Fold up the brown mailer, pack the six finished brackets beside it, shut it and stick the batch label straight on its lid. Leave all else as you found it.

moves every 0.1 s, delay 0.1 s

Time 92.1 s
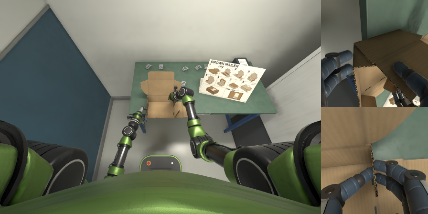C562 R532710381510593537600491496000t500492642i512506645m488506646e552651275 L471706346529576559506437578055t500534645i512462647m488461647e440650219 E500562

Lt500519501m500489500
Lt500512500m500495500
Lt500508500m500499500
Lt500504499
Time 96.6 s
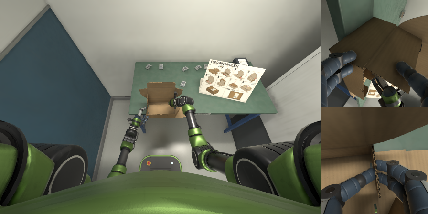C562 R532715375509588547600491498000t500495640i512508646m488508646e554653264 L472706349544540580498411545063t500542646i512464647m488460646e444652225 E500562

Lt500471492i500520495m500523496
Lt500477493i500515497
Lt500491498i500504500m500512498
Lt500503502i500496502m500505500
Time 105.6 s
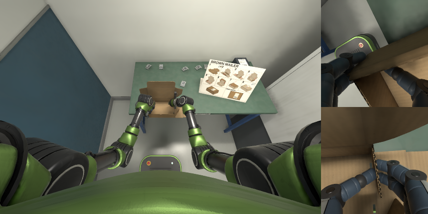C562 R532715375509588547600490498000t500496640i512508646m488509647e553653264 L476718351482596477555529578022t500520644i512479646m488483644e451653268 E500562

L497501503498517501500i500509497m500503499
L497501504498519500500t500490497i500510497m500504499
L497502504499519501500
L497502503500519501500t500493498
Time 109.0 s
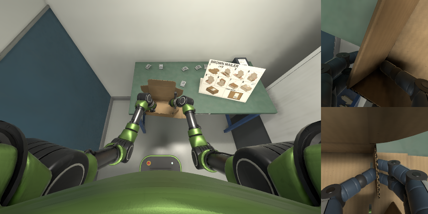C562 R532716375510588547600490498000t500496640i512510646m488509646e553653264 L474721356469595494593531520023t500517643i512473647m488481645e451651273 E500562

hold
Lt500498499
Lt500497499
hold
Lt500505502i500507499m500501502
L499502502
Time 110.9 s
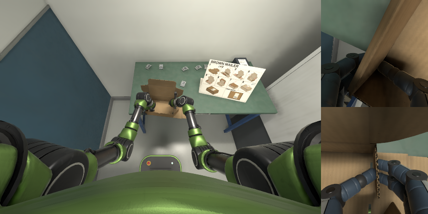C562 R532716375510588547599490497000t500496640i512510646m488508646e553653264 L473721357470595493593531522005t500513642i512488646m488493644e451651274 E500562

hold
Lm500518491
Lt500480490i500525487
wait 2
Lt500489496i500514495m500510496
L501500501t500499500i500501500m500501500
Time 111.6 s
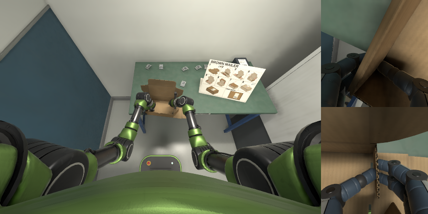C562 R532716375510587548600490498000t500496640i512510646m488508646e553653263 L472722357470595493593531522004t500513642i512488646m488494645e451651274 E500562

Lt500501500i500499500m500499500
Lt500501499i500499499m500499499
Lt500500499
L500501501
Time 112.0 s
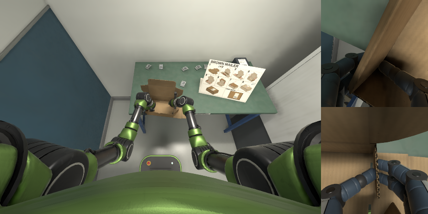C562 R531716375509587548600491498000t500496640i512510646m488508646e553653263 L472721357470595493593531522010t500515642i512485647m488491646e451651274 E500562

hold
Li500502499
Li500503499m500502499
hold
Li500504499
hold
Lt500499501
Li500504499
Lm500503499
Lt500499500i500505499
hold
L499501501i500505498
Lt500499499
hold
Lt500498499i500505498
hold
Li500505498
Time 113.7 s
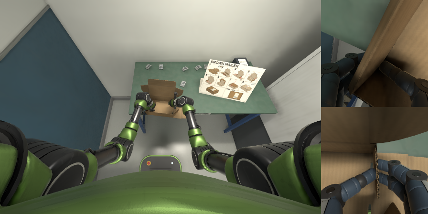C562 R532716375510587548600490498000t500496640i512510646m488508646e553653263 L472721357470595493593530522010t500516642i512486646m488492645e451651274 E500562

Lt500502500i500500498m500497499
L499500501501501498500t500510502i500493499m500486500
L498499502501502497500t500514502i500491499m500482500
L496499501t500514503i500490500m500482501
L496500501500503499500t500511502i500494501m500492502
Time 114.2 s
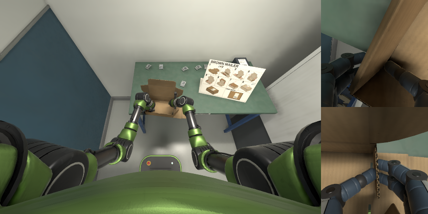C562 R532716375509587547600491498000t500496640i512510646m488508646e553653263 L472721357472596494594528521029t500526644i512480645m488479645e451651274 E500562

L496501501499503499500t500508502m500499502
L497501502498505499500i500499501m500502501
L498502503496508500500i500500501
L498502503495512500500
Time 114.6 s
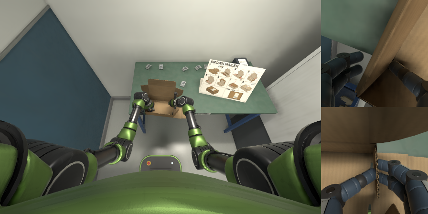C562 R532716375510587548600490498000t500496640i512510646m488508646e553653264 L471721357474596495595527516039t500531646i512475646m488475647e450651274 E500562

L499503504494516500500
L499503504494518500500t500503501
L500504505494519501500
L500504504494519501500t500502501
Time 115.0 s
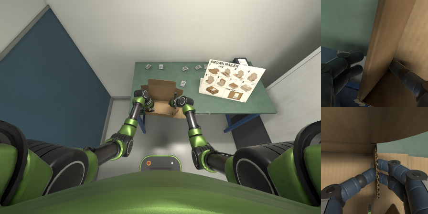C562 R532716375510587548600490498000t500496640i512510646m488508646e553653263 L471720359473596494596527497039t500531646i512475647m488475647e451650279 E500562

L501504504494519501500
L501504503494519502500t500502501
L500504503494516502500
L500504502495513502500
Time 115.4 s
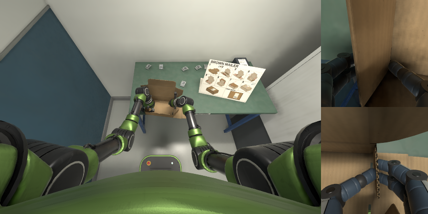C562 R532716375509587548600490498000t500496640i512510646m488508646e553653263 L471720360470595495593527475038t500530646i512475647m488475647e453647285 E500562

L500504501497508501500t500502500
L499504499498505501500
L499504499499502501500
hold
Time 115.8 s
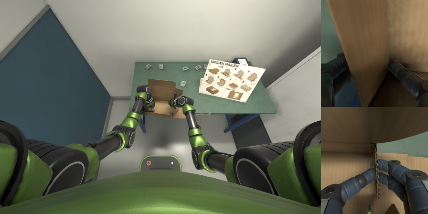C562 R531716375509587547600491498000t500496640i512510646m488508646e553653263 L471720361469595494590527465038t500530645i512475647m488475647e454646288 E500562

hold
L500503499500499501500i500504500m500504500
L500503500501499500500t500501500i500505500m500505500
L500503500502497499500i500505500m500505500
L500503500502496498500i500505500m500505500
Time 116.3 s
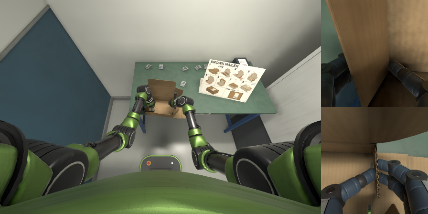C562 R531716375509587547600490498000t500496640i512510646m488508646e553653263 L471721361469595494590527466035t500530645i512478647m488478647e454646288 E500562

L501503500502495497500i500505500m500505500
L501502500502495497500i500505500m500505500
L501502500502495497500i500505500m500505500
L500502500502495497500i500505500m500505500
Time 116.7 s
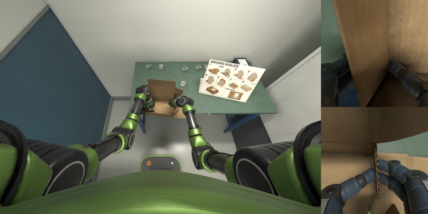C562 R532716375510587548600490498000t500496640i512510646m488508646e553653263 L472721361473596495592525471029t500529645i512484647m488483647e453647286 E500562

L500502500501495497500i500502500m500505500
L499502501500496497500i500500499m500505500
L499501501499497494500i500502500m500501500
L499501501498497491500t500489497i500510496m500508496
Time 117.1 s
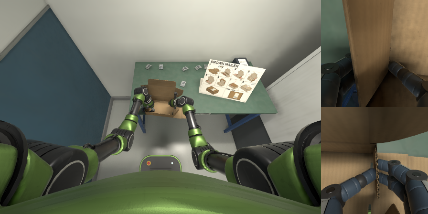C562 R532716375510587548600490498000t500496640i512510646m488508646e553653263 L472721361477597495595522476026t500530645i512486647m488488647e452647285 E500562

L499501501498497489500t500477492i500519492m500516492
L499501501498497488500t500469487i500524488m500523488
L500500501498498491500t500476490i500523488m500522488
Li500525488m500524488
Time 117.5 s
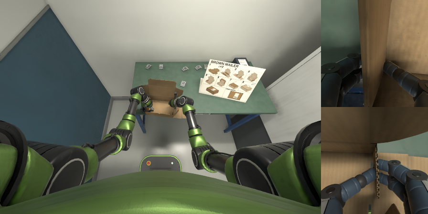C562 R532716375510588547600490498000t500496640i512510646m488508646e554653263 L471721361488599492597510479011t500518642i512490645m488491645e450647285 E500562

Lt500482493i500523489
L503499501500500499500i500522490
Lt500481492m500521490
hold
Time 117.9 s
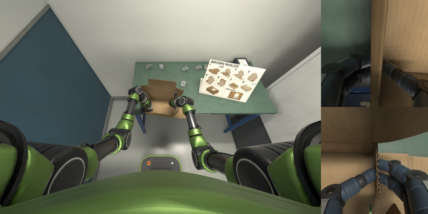C562 R532716375510587547600490497000t500496640i512510646m488508646e554653263 L471721361492599491598506480007t500517642i512493644m488494644e449647286 E500562

hold
L503500501500500501500
L502500500501500503500
L501500500501500506500
L501500501501500507500
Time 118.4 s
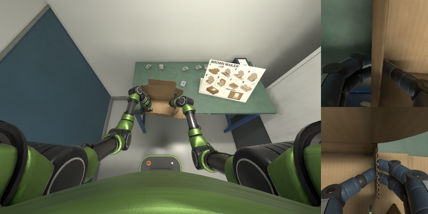C562 R532716375510588547600490498000t500496640i512510646m488508646e554653263 L471721360490599492598508481005t500517642i512494644m488496644e449647285 E500562

L501500501501500507500
L501501501501500506500
L501501501501500504500
Lt500481491i500517491m500516490
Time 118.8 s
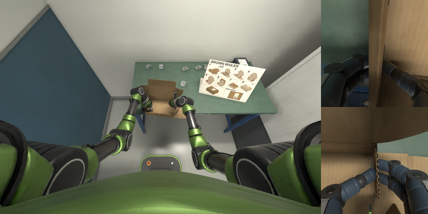C562 R532716375510588547600490498000t500496640i512510646m488508646e553653263 L470721361482598493597516481003t500517642i512496644m488497644e450648284 E500562

L501500501
hold
hold
L501502500501500505500
L502503500501500508500
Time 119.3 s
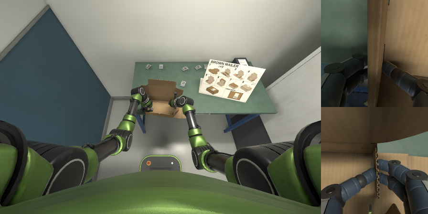C562 R532716375509588547600490498000t500496640i512510646m488508646e553653263 L470721361481598493597517481003t500517642i512496644m488497644e450648284 E500562

L503505500502500511500t500479491i500519491m500518491
L503506500502500511500
L502508500502500510500
L501510500501500508500t500481492i500521489m500521489
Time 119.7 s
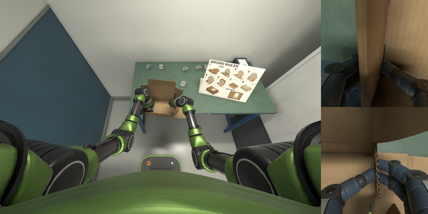C562 R532716375509587548600490498000t500496640i512510646m488508646e553653264 L470722361470595496594529482003t500516641i512495645m488496645e452648284 E500562

L500511500
L500512500500500503500t500480491i500520489m500520489
hold
hold
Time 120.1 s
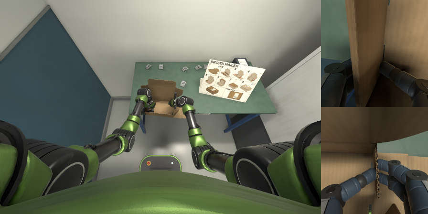C562 R531716375509587548600490498000t500496640i512510646m488508646e553653264 L471722361465594497592534482002t500514640i512494645m488495645e453648285 E500562

hold
hold
L499510500500500504500
L500511500501500508500
L500512500501500510500
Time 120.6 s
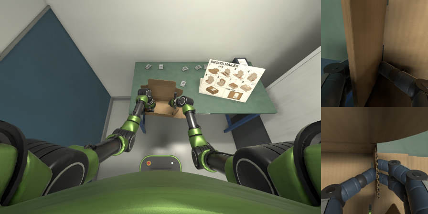C562 R531716375509587548600491498000t500496640i512510646m488508646e553653264 L471723361464593497592535482002t500513640i512494646m488494645e454648285 E500562

L500512500501500510500
L500512500501500508500t500485494i500523488m500523488
L499512500501500507500
hold
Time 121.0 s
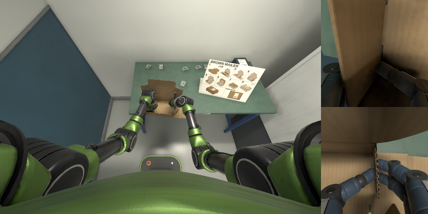C562 R531716375509587548600491498000t500496640i512510646m488508646e553653264 L471723361454589499588545483001t500510638i512492646m488492646e456647285 E500562

hold
hold
hold
L497508501499501495500
